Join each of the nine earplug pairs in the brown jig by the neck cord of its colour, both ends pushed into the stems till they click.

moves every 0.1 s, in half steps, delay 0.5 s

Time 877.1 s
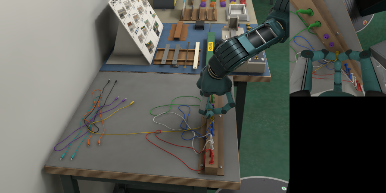C533 R544663464500600500534500406009t500486634i510506634m488507635e601592487

Rt500511490i486492486m516491485
Rt500512491i486492487m516491486
R500502500t500510494i489494491m513492490
R500506500
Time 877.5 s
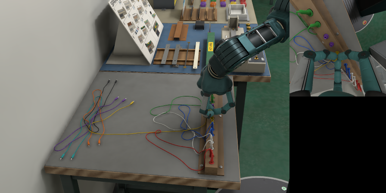C533 R544663464500600500534500406004t500489637i507504637m490506637e601592487

R502508500
R502510502t500510493i488493490m514492489
R504512501t500512492i486492488m516491487
R504512501t500513491i485491487m517490486
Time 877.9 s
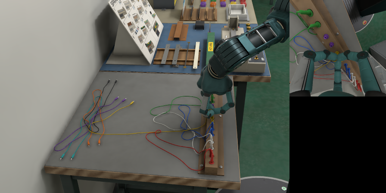C533 R544663464500600500534500406001t500490635i505503635m491505636e601592487

Rt500513490i484491485m518490484
R504514501
Rm518490485
hold
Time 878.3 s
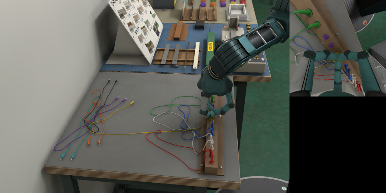C533 R544664464499600500534500406001t500490636i505503635m491505636e601592487

hold
R502510502t500513491i484491486
R502506500t500508494i490494491m512493490
R500504500t500498498i502501498m501499497
